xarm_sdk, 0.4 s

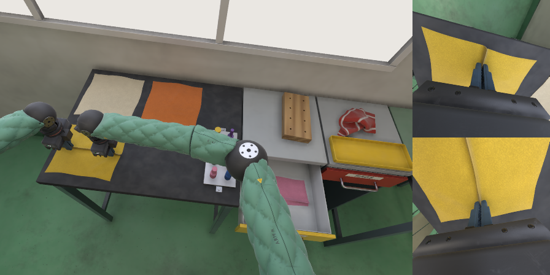R 702 389 863, 0 0 -100, 100 0 0, 3. L 708 558 863, 0 0 -100, 100 0 0, 3. Base. Camera 318 33 1709, 51 -2 -86, 9 -99 7
right.set_servo_cartesian([702.2, 389.0, 863.3, -180.0, 0.0, 90.2])
right.set_gripper_position(25)
left.set_servo_cartesian([708.3, 558.3, 863.3, 180.0, 0.2, 90.0])
left.set_gripper_position(23)
base.move(0.0, 0.0, 0.0)

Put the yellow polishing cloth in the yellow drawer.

right.set_servo_cartesian([701.6, 388.9, 860.5, -180.0, 0.1, 90.2])
right.set_gripper_position(0)
left.set_servo_cartesian([707.4, 558.9, 860.3, 180.0, 0.2, 90.1])
left.set_gripper_position(0)
base.move(0.2, 0.1, 0.0)
